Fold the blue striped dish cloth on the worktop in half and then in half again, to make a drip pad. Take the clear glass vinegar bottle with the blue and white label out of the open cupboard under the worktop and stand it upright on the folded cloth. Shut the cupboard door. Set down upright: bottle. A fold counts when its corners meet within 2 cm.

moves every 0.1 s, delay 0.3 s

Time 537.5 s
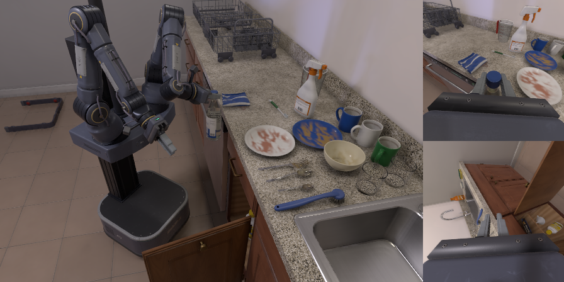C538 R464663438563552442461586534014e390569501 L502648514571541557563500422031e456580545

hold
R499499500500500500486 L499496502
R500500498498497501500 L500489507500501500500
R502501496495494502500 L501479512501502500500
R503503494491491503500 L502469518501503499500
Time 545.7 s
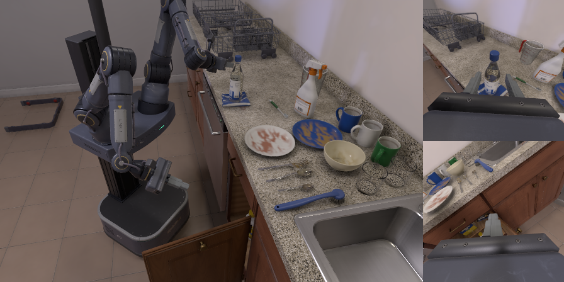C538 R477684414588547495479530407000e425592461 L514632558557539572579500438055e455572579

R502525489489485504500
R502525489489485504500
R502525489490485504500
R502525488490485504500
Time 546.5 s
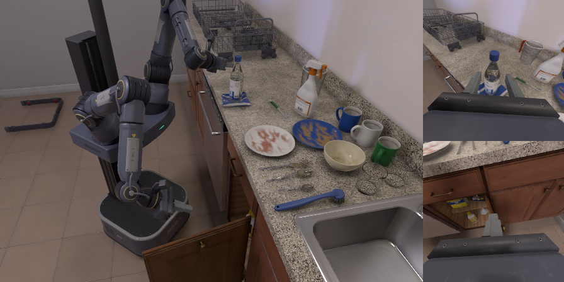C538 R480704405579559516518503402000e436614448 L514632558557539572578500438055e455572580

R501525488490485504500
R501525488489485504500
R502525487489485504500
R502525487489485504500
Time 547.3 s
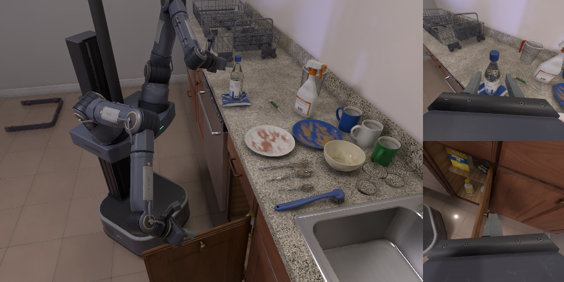C538 R482727394560574529561480423000e440638440 L514632558557539572578500438055e454572580

R496545506497496501500
R494536514500499501500
R492521518501500501500
R492509522502500502500e509501510
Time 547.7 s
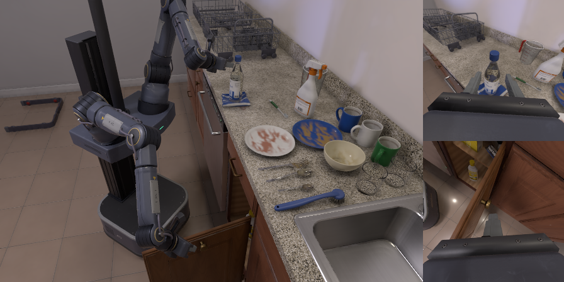C538 R482744392553580529573475437000e439652437 L514632558557539572579500438055e454572580

R491502523503500502500
R491499522503500502500
R491499524503500502500
R492498525503500503500
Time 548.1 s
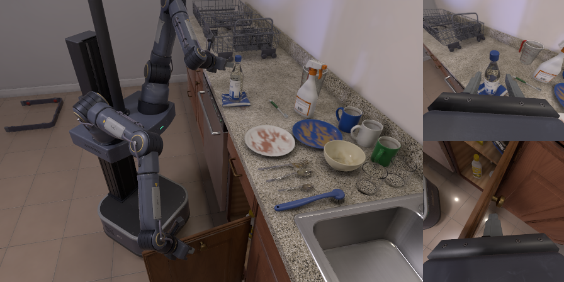C538 R479752399551580531574478437000e442653440 L514632558557539572579500438055e455572580

R491499527504499504500
R491499535506499505500
R491499543507499506500
R493499548508499506500
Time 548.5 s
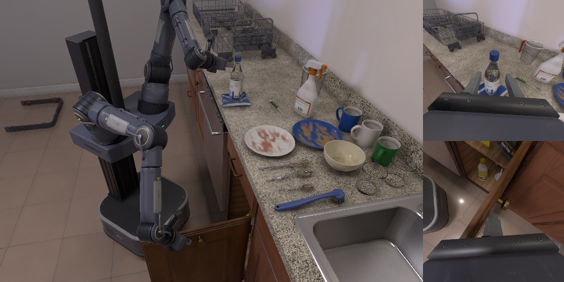C538 R475752410547581536575484436000e445649445 L514632558557539572579500438055e455572580

R496499549507498506500
R500499549507498505500e513495526
R503499548506498504500
R507499548506498503500
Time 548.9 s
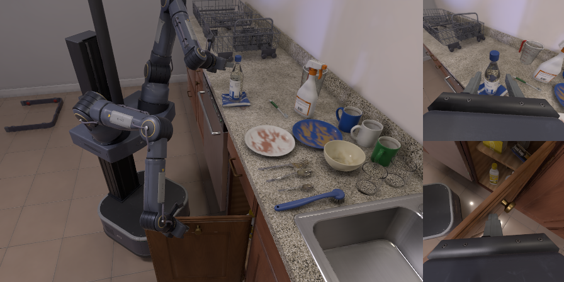C538 R472752427541580543577496436000e450645453 L514632558557539572579500438055e455572580

R509500547506498503500
R513500546505498502500
R516499544505498501500
R519499542505498499500e506499521
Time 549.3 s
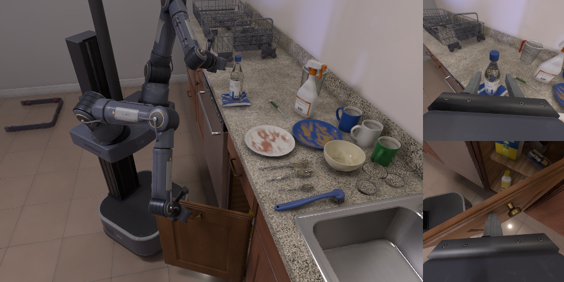C538 R474752447535578551578506438000e455642464 L514632558557539572579500438055e455572580

R523499542505498498500e506502521
R526499541505498497500e505503518
R528499538505498497500e504505515
R530499535505498495500e504509513
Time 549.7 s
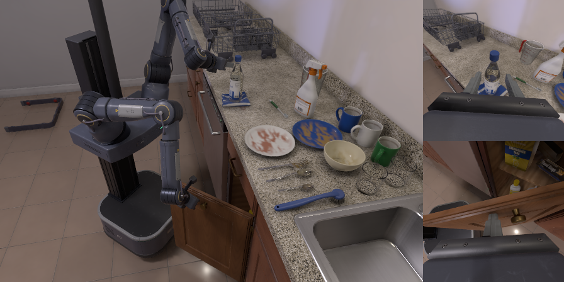C538 R481752465533575558580511441000e457642473 L514632558557539572579500438055e455572580

R533499534505497494500
R534499531505498493500
R534500527504499492500
R531499521503499492500
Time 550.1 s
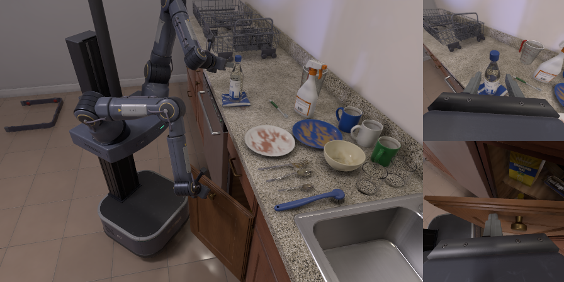C538 R494752481535568564583511445000e459644479 L514632558557539572579500438055e455571579

R524499515502499493500
R521499511502500493500
R520499510502500493500
R519499509501500494500
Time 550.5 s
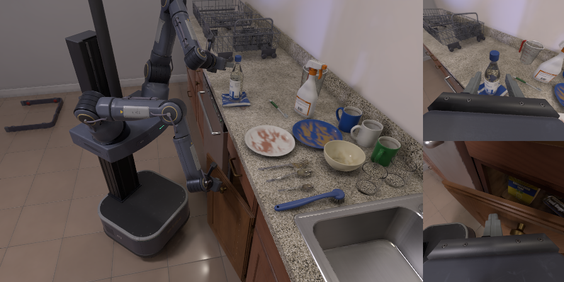C538 R508752492539561569585505447000e459649481 L514632558557539572579500438055e455572579

R517499508501500495500
R510499505501500497500
hold
hold
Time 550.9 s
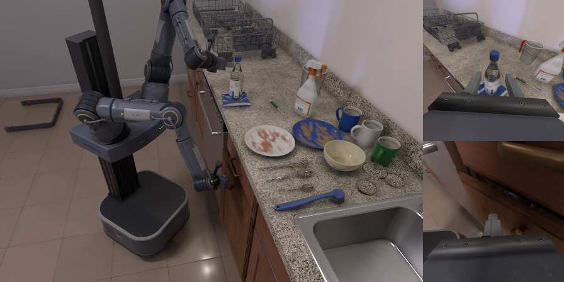C538 R516752496544555570585499447000e460653481 L514632558557539572579500438055e455572579

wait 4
R499499499
hold
hold
R499499500500500499500
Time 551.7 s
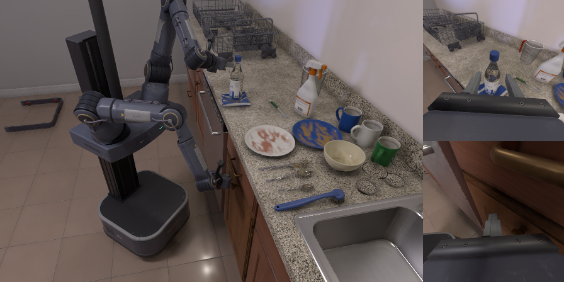C538 R518752497545554571585498447000e459653481 L514632558557539572579500438055e455572579

R497499500500500499540
R490499499500500500540
R481499497500500500540
R471499494500500500540
R465500493500500500535
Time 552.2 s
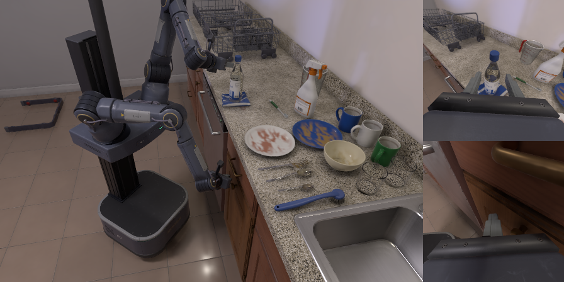C538 R517752496546554571585497447000e459653480 L514632558557539572579500438055e455572579

R468500494
R476499496
R488499498
R495500499
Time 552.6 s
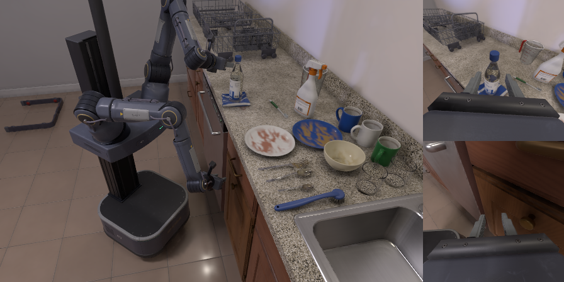C538 R505752494546554570585497447050e459649478 L514632558557539572579500438055e455572579

hold
R499499500
hold
hold
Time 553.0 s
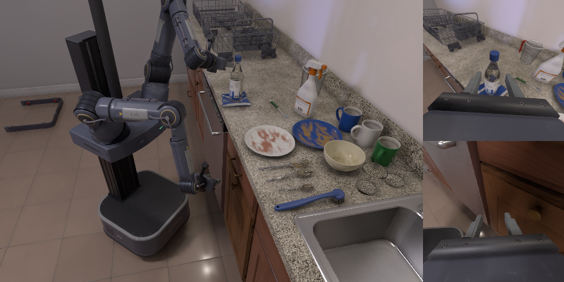C538 R501752493546554571585497447050e459648477 L514632558557539572579500438055e455572579

hold
hold
hold
hold
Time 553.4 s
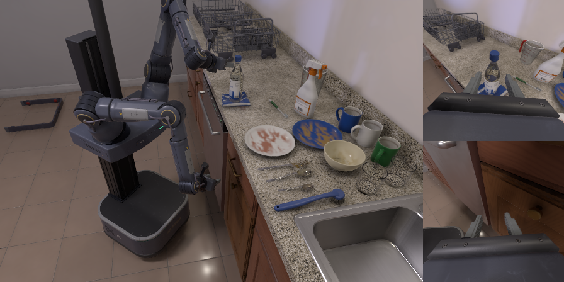C538 R501752493546554571585497447050e459648477 L514632558557539572579500438055e455572579

hold
hold
hold
hold
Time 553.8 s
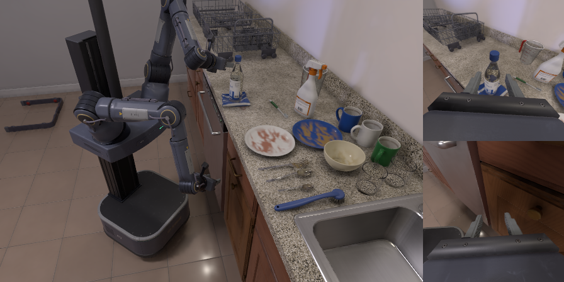C538 R501752493546554571585497447050e459648477 L514632558557539572579500438055e455572579

done
